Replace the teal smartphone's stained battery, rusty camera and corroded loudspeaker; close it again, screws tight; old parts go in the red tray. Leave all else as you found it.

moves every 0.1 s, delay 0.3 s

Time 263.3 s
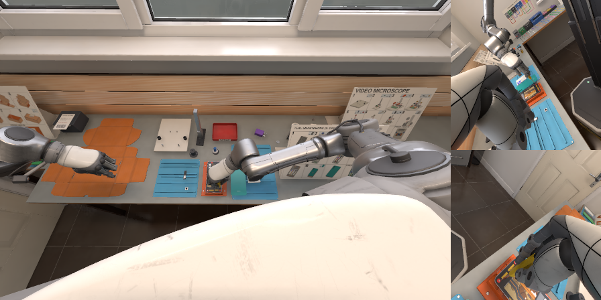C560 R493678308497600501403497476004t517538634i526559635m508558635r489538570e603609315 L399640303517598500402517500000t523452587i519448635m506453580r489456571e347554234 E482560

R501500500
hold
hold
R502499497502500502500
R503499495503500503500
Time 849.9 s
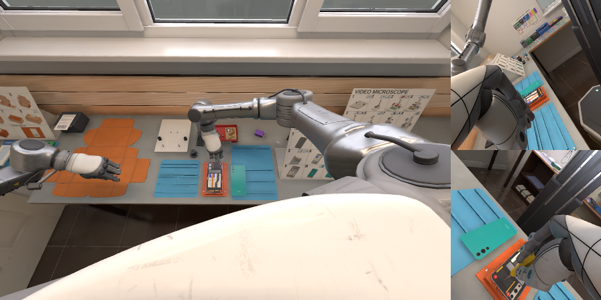C560 R491678343501600498550498414004t517542633i525561635m507562634r489536573e551596341 L398650302530595500405530500000t523452587i519450634m506453580r489456571e350568233 E482560

R507500498500457499500e479477508
R506501499501466499500e487487504
R504501499500479500500
R503501499500490500500
hold
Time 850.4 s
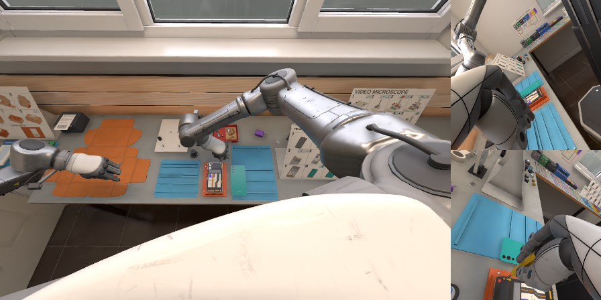C560 R494678343503600500597498477004t517542633i525561635m507562634r489536573e541585346 L399650302530595500405530500000t523452587i519450634m506453580r489456571e350568233 E482560

hold
hold
R499499500500500498500
R497500502500500497500
R498502502
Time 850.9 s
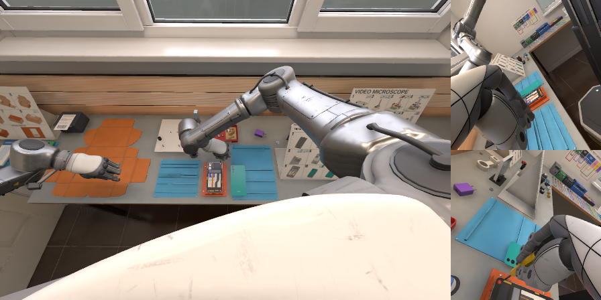C560 R495679343503600500599497486004t517542633i525561635m507562634r489536573e541584346 L399650302530595500405530500000t523452587i519450634m506453580r489456571e350568233 E482560

R500503500
R501504499500500500500
R502504499
hold
hold
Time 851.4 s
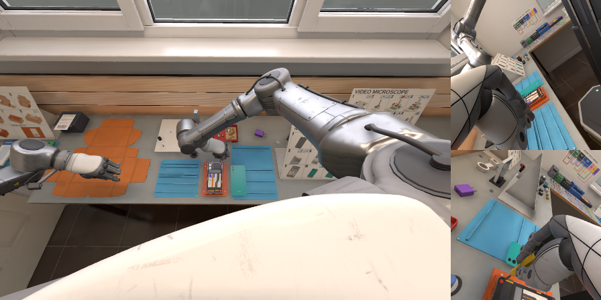C560 R494680344506600500599494486004t517542633i525561635m507562634r489536573e538585345 L399650302530595500405530500000t523452587i519450634m506453580r489456571e350568233 E482560

hold
R501500499
hold
R501501499
R501502500
hold
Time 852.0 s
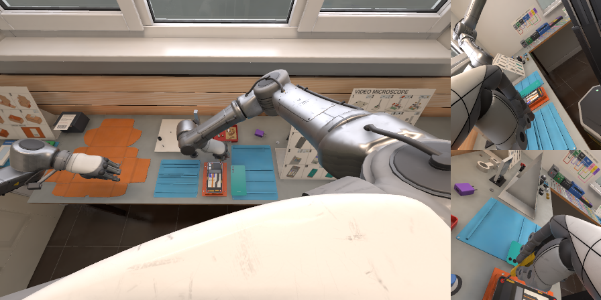C560 R494681344506600500599494486004t517542633i525561635m507562634r489536573e538586345 L399650302530595500405530500000t523452587i519450634m506453580r489456571e350568233 E482560

hold
R501500499500506500500
R501500499500516500500
R502501500500529500500
R502501500500541500500
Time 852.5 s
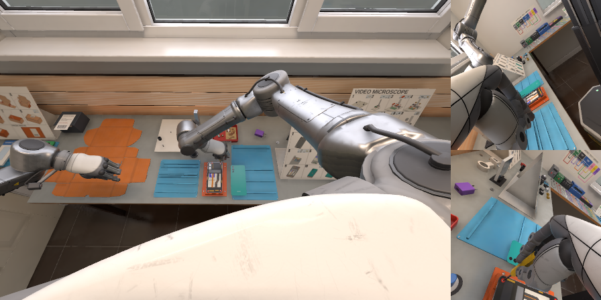C560 R494681344506600500598494483004t517542633i525561635m507562634r489536573e537587345 L399650303530595500405530500000t523452587i519450634m506453580r489456571e350568233 E482560

R502501500500549500500
R502501500500552501500
R502500500500552501500
R502501499500552501500
R503501499500552501500
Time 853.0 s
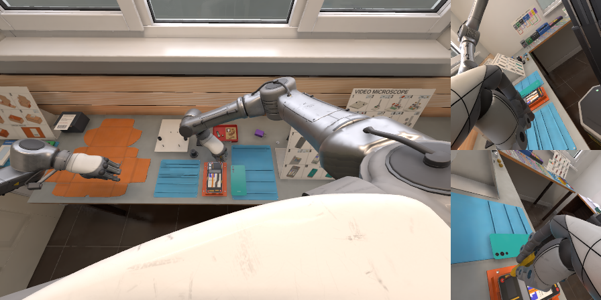C560 R494681344505600497562495422004t517542633i525561635m507562634r489536573e545591344 L399650303530595500405530500000t523452587i519450634m506453580r489456571e350568233 E482560

R503501500500553501500
R503501500500553501500
R503501499500553501500
R503501499501552501500
R502501499501551501500
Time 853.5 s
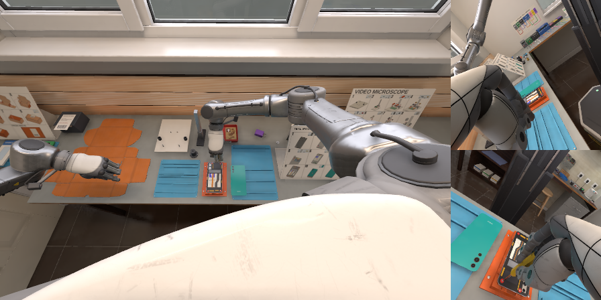C560 R493681344501600495473496404004t517542633i525561635m507562634r489536573e568596341 L398650302530595500405530500000t523452587i519450634m506453580r489456571e349568233 E482560

R502501499501547501500
R502501499501542501500
R501501498501537501500
R501501498501535501500
R501502498501536500500
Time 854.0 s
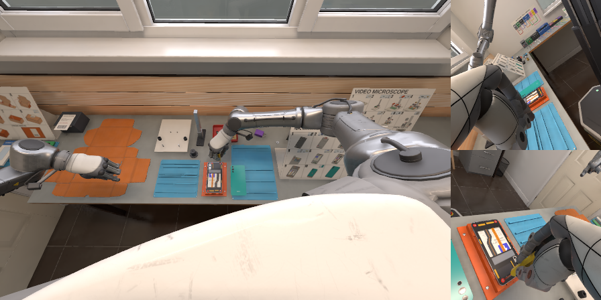C560 R493682344498600497409497458004t517542633i525561635m507562634r489536573e592600330 L398650303530595500405530500000t523452587i519450634m506453580r489456571e349568233 E482560

R501502497501539500500
R501502497501543500500
R501501498501548499500
R501502499501552499500
R501502499501553499500
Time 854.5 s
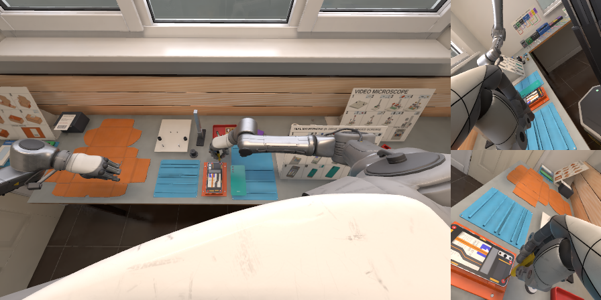C560 R493682344497600499403498525004t517542633i525561635m507562634r489536573e600618308 L398650303530595500405530500000t523452587i519450634m506453580r489456571e349568233 E482560

R501502498501548498500
R501502498501538498500
R501501499501524498500
R502502499501511499500
hold
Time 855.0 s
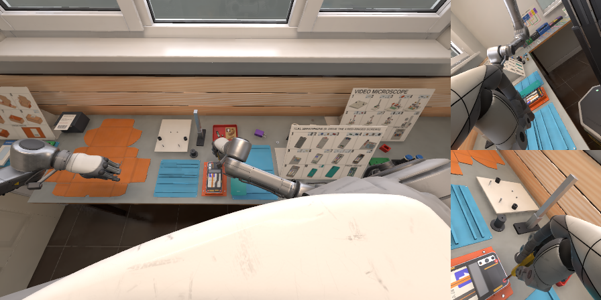C560 R493682344498600500449499586004t517542633i525561635m507563634r489536573e584639279 L398650303530595500405530500000t523452587i519450634m506453580r489456571e349568234 E482560

hold
hold
R501498499
R500497499500499500500
R500495499500492500500
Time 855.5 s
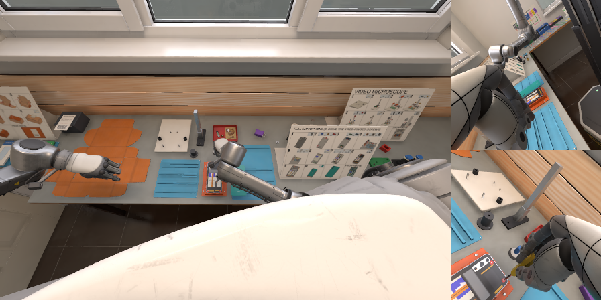C560 R493682344498600501463498593004t517542633i525561635m507563634r489536573e577642271 L398650303530595500405530500000t523452587i519450634m506453580r489456571e349568234 E482560

R501493499500483500500
R502493499500469500500
R502496500500456501500
R502498500499448501500
R501498500499445501500
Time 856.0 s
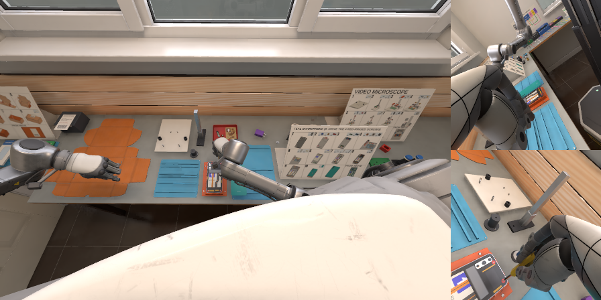C560 R493680344499600501441499581004t517542633i525561635m507562634r489536573e585639279 L398650303530595500405530500000t523452587i519450634m506453580r489456571e350568234 E482560

R502498499499445501500
R503498500498445501500
R503497501498445501500
R503497502498445501500e468448562
R501496500498445501500
